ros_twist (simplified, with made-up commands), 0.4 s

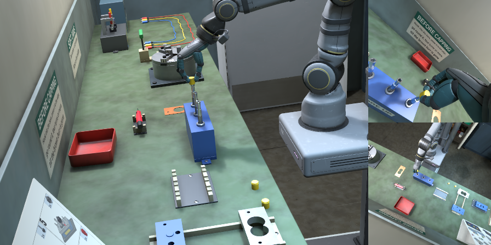R 450 39 180, 3 1 -100, 99 -13 2, 9, tips 13 27 104, 18 49 105, 3 48 105. Base. Camera 530 1400 685, -3 -90 -42, -99 8 -11

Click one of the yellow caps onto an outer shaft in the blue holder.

twist: {linear: {x: 0.002, y: 0.001, z: -0.009}, angular: {x: 0.00, y: 0.00, z: 0.00}}
gripper: {position: 0.000}
thumb: {thumb_x: 0.000, thumb_y: 0.000, thumb_z: 0.000}
index: {index_x: 0.000, index_y: 0.000, index_z: 0.000}
middle: {middle_x: 0.000, middle_y: 0.000, middle_z: 0.000}
cmd_vel: {linear: {x: 0.000, y: 0.000}, angular: {z: 0.000}}
